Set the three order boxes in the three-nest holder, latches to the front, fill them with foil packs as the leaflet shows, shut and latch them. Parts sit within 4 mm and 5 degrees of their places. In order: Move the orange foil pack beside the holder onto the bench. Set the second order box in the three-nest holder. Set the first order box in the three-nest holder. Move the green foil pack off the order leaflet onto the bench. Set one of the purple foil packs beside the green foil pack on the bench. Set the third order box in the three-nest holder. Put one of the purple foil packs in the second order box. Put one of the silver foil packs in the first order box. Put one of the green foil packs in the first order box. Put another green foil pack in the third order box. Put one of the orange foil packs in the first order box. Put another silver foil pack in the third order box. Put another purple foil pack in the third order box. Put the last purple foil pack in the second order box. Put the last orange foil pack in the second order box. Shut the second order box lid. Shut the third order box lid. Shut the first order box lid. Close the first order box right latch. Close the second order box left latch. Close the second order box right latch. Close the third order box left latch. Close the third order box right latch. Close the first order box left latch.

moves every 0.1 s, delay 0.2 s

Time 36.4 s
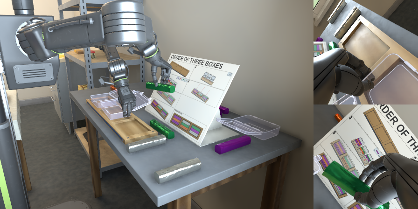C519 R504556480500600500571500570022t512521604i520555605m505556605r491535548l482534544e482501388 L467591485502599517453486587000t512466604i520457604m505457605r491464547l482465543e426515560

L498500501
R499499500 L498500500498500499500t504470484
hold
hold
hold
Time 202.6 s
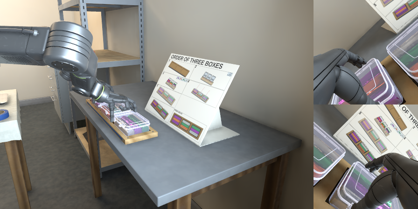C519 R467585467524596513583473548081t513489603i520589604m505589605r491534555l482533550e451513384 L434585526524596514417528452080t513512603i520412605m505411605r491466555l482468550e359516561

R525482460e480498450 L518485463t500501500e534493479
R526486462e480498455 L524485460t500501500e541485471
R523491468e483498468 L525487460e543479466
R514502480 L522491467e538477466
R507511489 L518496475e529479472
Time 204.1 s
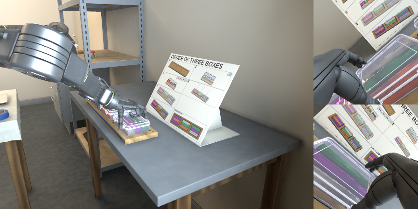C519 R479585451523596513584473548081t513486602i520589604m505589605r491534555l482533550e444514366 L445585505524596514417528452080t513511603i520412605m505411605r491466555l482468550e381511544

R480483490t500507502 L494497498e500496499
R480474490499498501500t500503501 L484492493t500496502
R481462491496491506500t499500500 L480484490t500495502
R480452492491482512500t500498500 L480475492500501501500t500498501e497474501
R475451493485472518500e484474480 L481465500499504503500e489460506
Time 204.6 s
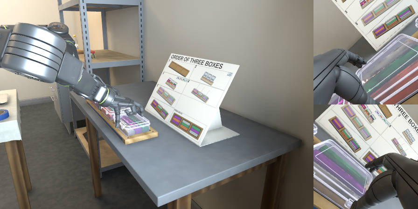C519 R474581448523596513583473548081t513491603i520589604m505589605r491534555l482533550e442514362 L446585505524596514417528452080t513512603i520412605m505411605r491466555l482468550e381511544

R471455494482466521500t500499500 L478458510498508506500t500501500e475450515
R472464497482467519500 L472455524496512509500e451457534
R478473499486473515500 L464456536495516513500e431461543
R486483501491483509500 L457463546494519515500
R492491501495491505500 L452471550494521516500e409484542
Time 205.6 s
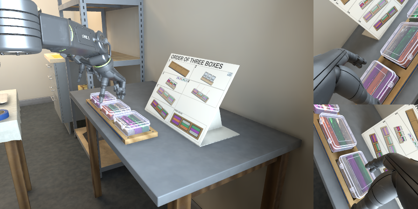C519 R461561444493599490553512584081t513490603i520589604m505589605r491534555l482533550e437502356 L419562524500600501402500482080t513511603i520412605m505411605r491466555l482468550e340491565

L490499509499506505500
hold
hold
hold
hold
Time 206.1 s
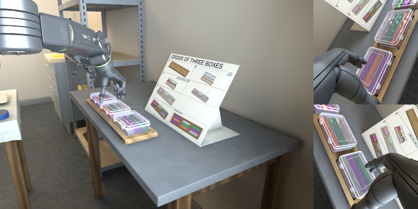C519 R461561444493599490553512584081t513490603i520589604m505589605r491534555l482533550e437502356 L411561533488599499401488497080t513511603i520412605m505411605r491466555l482468550e328496567

hold
hold
hold
hold
hold
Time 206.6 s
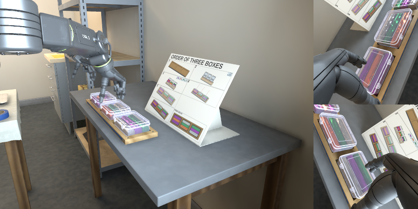C519 R461561444493599490553512584081t513490603i520589604m505589605r491534555l482533550e437502356 L410561533488599499401488497080t513511603i520412605m505411605r491466555l482468550e328496567

hold
hold
hold
hold
hold
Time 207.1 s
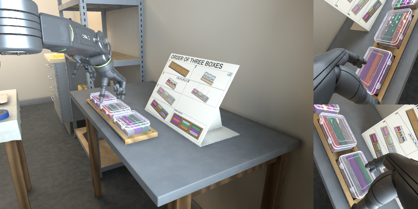C519 R461561444493599490553512584081t513490603i520589604m505589605r491534555l482533550e437502356 L410561533488599499401488497080t513511603i520412605m505411605r491466555l482468550e328496567

done
